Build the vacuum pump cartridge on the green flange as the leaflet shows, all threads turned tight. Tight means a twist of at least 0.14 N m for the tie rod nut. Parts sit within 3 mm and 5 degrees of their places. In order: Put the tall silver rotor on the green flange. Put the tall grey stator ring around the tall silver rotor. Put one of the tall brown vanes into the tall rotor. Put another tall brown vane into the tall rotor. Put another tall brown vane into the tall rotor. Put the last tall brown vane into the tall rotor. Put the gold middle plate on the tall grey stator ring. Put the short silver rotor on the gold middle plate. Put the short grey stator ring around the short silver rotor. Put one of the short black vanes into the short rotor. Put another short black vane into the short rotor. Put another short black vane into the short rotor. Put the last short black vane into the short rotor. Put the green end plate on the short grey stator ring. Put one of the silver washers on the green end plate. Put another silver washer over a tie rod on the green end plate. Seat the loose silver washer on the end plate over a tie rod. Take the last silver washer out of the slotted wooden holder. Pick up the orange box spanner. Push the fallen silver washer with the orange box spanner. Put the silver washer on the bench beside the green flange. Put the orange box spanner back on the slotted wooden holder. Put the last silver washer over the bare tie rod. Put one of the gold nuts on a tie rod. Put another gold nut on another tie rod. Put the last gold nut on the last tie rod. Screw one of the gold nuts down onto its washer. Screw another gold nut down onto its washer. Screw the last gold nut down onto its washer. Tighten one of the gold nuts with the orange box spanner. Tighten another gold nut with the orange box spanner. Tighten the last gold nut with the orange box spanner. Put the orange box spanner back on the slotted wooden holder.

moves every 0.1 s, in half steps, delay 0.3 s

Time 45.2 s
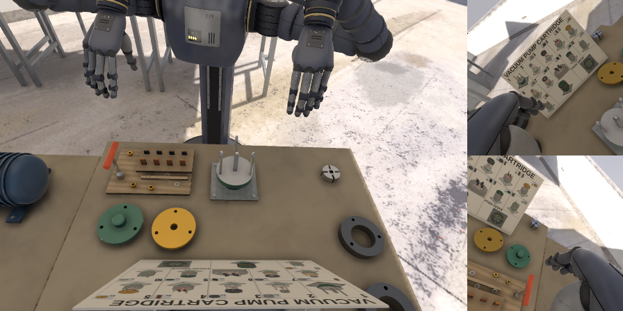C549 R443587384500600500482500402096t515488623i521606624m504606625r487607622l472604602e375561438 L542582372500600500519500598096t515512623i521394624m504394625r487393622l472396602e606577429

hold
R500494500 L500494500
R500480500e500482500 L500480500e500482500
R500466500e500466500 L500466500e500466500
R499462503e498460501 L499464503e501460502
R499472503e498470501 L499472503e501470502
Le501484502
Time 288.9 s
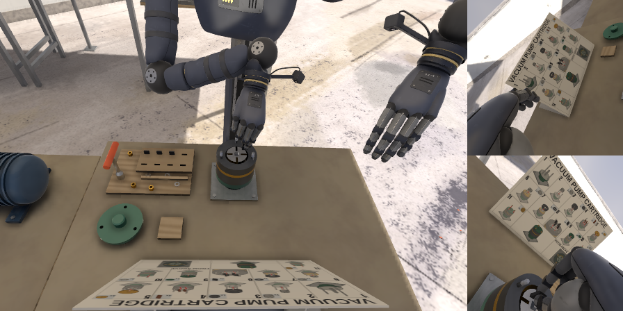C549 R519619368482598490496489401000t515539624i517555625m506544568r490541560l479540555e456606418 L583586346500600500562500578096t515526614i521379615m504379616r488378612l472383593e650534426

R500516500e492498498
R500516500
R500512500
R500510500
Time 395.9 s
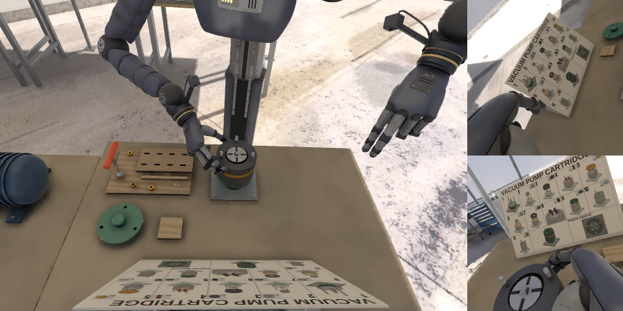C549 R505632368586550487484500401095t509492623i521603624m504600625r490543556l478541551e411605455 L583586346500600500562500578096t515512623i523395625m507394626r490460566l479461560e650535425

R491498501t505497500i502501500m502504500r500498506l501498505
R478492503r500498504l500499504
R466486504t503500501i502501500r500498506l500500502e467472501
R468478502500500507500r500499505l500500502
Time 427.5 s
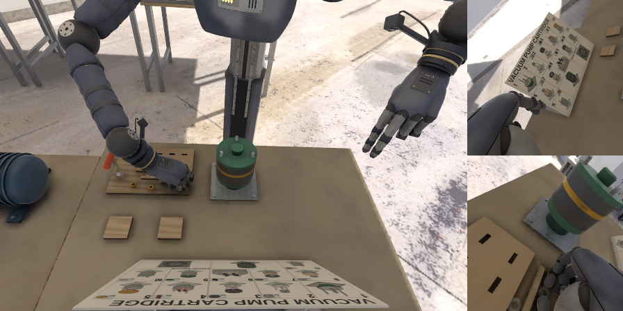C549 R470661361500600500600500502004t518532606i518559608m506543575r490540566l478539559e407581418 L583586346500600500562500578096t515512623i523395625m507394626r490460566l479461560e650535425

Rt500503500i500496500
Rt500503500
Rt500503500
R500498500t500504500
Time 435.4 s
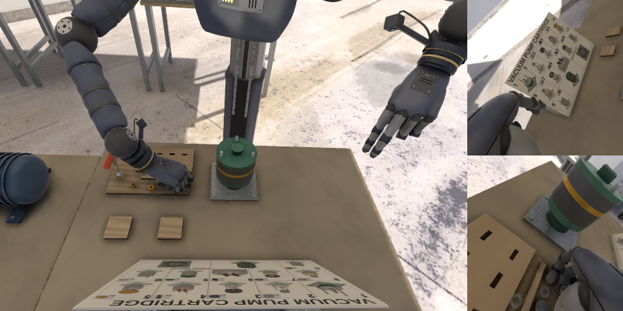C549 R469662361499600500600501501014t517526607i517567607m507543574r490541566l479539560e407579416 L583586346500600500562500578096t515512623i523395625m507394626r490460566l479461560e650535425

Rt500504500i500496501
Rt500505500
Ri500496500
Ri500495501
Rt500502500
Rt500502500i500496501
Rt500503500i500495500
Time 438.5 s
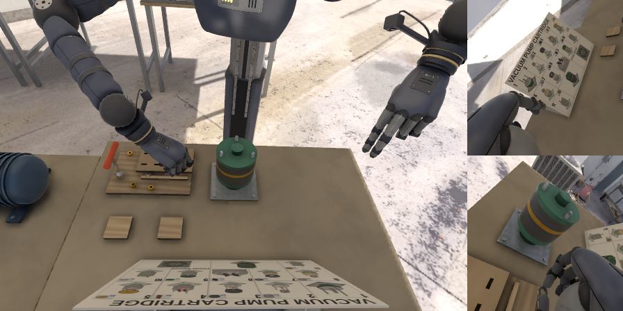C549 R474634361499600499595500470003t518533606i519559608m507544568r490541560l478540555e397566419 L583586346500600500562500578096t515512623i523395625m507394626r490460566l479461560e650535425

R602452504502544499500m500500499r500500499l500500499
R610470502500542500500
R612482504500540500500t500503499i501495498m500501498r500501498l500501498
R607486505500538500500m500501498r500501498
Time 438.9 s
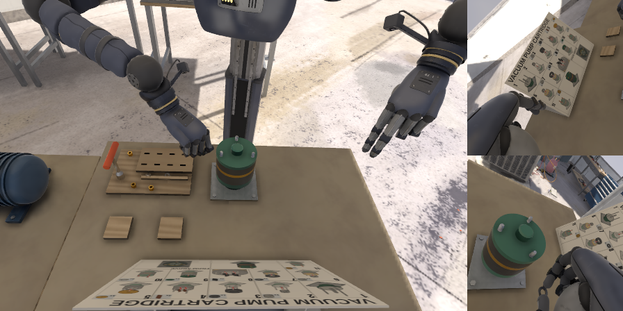C549 R491622362500600500583500444003t518533606i518559608m507544568r490541560l478540555e401562412 L583586346500600500562500578096t515512623i523395625m507394626r490460566l479461560e650535425

R599488503499536498500i501496498
R581498505499532498500t500502498i501497498l501500500
R561508504500526500500m500499501r500500501l501499501
R533518502500516500500m500499502r500499502e543516488
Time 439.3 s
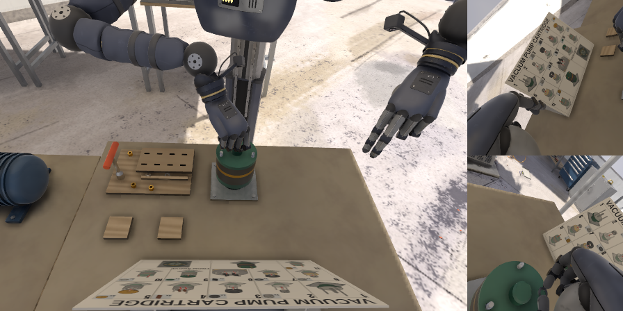C549 R515618363500600500563500423004t517533607i518558608m507545565r490542558l478541553e420570400 L583586345500600500562500578096t515512623i523395625m507394626r490460566l479461560e650535425

R510526500500510500500t500501499l500499502
R500518500
hold
hold
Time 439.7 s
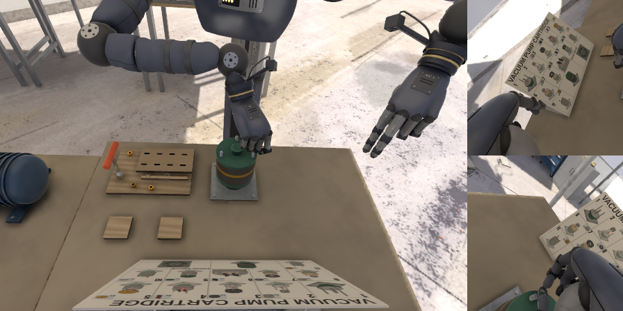C549 R524621363500600500552500414003t518533607i519559608m507544567r490541560l479540554e430575397 L583586345500600500562500578096t515512623i523395625m507394626r490460566l479461560e650535425

hold
hold
R498504501
R497510502
R498510501
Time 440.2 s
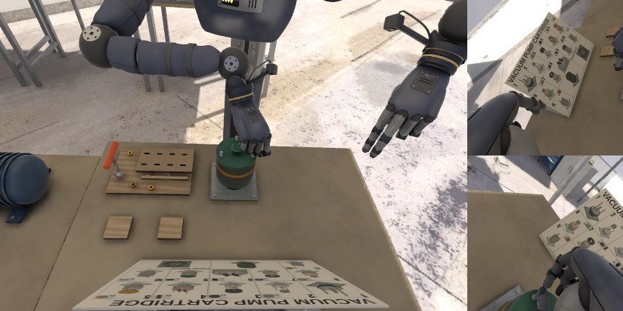C549 R524622363500600500551500414003t518533607i519558608m507544567r490541560l478540555e430575397 L583586346500600500562500578096t515512623i523395625m507394626r490460566l479461560e650535425

R500508500
R500506500
R500508500
R500508500
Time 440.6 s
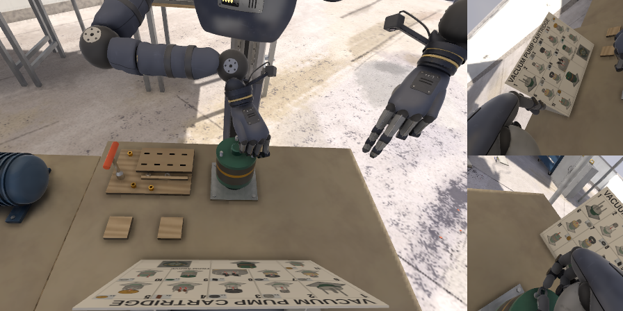C549 R523624363500600500551500414003t518533607i519558608m507544567r490541560l478540555e430576398 L583586346500600500562500578096t515512623i523395625m507394626r490460566l479461560e650535425

R500508500
R498510501t499502499i500497499m500500501
R498512501
R498514501
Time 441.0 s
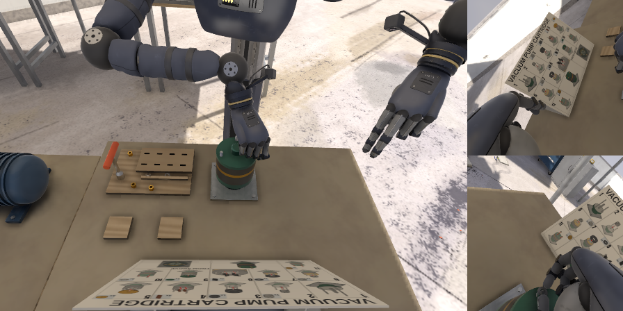C549 R523626363500600500551500414003t518533607i519558607m507544567r490541560l478540555e430577398 L583586346500600500562500578096t515512623i523395625m507394626r490460566l479461560e650535425

R500514500t500502499
Rt501502499i500498500l501500500
Rt501502499i500498500m500500499l501501499
hold
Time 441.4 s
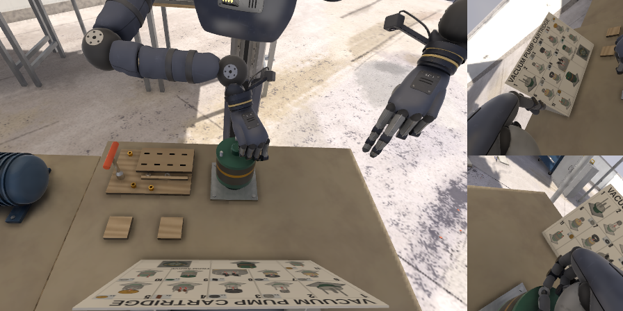C549 R523628363500600500551500414000t517534606i519556607m507544568r490541560l478540555e430578399 L583586346500600500562500578096t515512623i523395625m507394626r490460566l479461560e650535425

Rt500501500
Rm500500501
Rl500499501
Rt500502500i500497499
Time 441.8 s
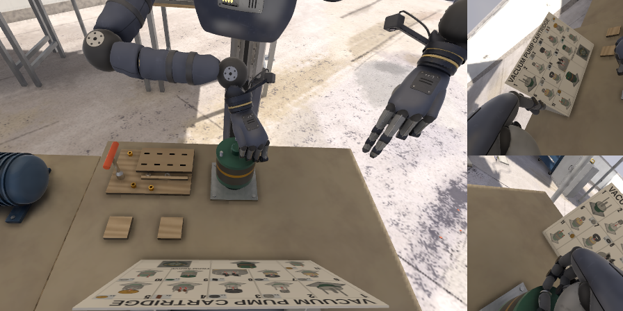C549 R523628364500600500551500414000t518535605i519556607m507544567r490541560l479541554e430578399 L583586346500600500562500578096t515512623i523395625m507394626r490460566l479461560e650535425

hold
hold
Rt500502499
hold
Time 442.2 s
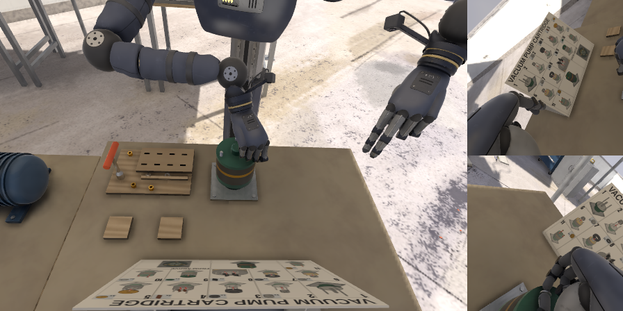C549 R523628363500600500551500414000t517535606i519556608m507544568r490541560l479540555e430578399 L583586345500600500562500578096t515512623i523395625m507394626r490460566l479461560e650535425

Rm500500499
Rl500501499
Ri501497498
hold
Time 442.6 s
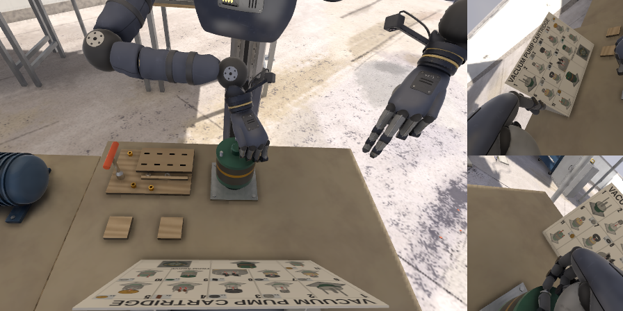C549 R523628363500600500551500414000t517535606i519556608m507544568r490541560l479540555e430578399 L583586345500600500562500578096t515512623i523395625m507394626r490460566l479461560e650535425

Rr500501499
hold
Rm500501499
Ri500498499m500500499
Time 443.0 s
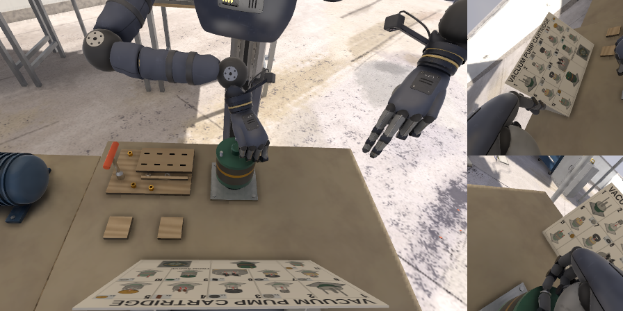C549 R523628363500600500551500414000t517535606i519555607m507544567r490542559l478541554e430578399 L583586345500600500562500578096t515512623i523395625m507394626r490460566l479461560e650535425

Rt500501500i500499500m500499500
Rt500499500i500501500m500499501
Rt500497501i500503500
Rt500495501i500504500
Rt500494500i499508500m500500501r500499501l500500501
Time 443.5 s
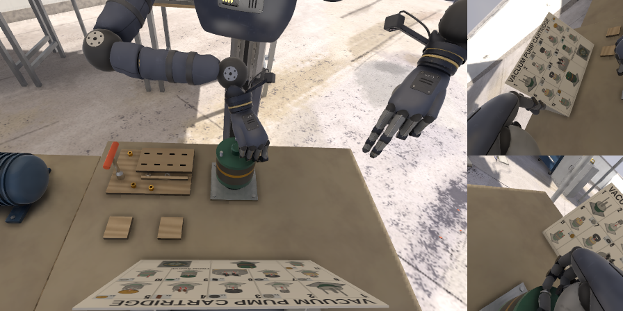C549 R523628364500600500551500414000t517535606i519556608m507543567r490542559l478541554e430578399 L583586346500600500562500578096t515512623i523395625m507394626r490460566l479461560e650535425

Rt500494499i499509500m500500504r500500502l500500502
Ri499507500m499500505r500500502
Rt500497500m499500505r500500502l500500502
Ri499501500r500500502
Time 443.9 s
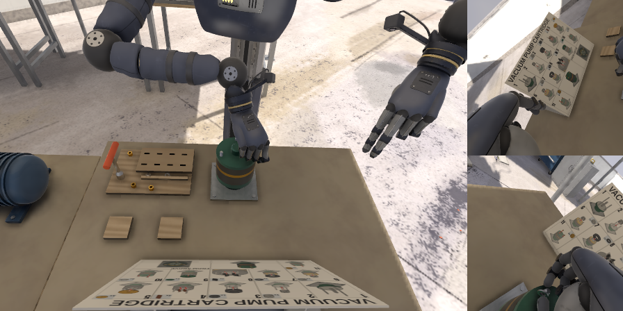C549 R523628364500600500551500414011t517528606i518565607m507543570r490542561l478541555e430578399 L583586346500600500562500578096t515512623i523395625m507394626r490460566l479461560e650535425

Rl500500502
R500496500r500500502
R500490500
R500484500r500500502l501499501
R498478501m500501501r500499501
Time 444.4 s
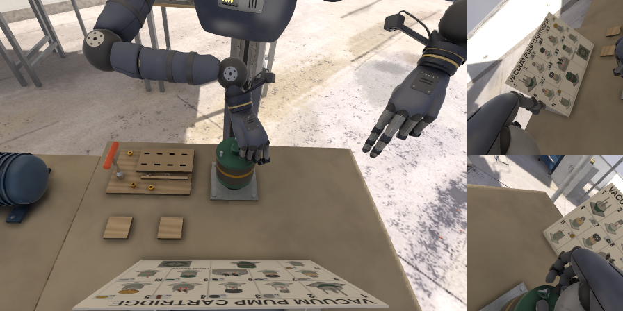C549 R523628364500600500551500414014t517526606i517567607m506543573r490542563l478541557e430578399 L583586346500600500562500578096t515512623i523395625m507394626r490460566l479461560e650535425

R498470501r500499501
R497462499500496500500r500499501l500499501
R491460501500490500500e483468490
R475464502500482500500
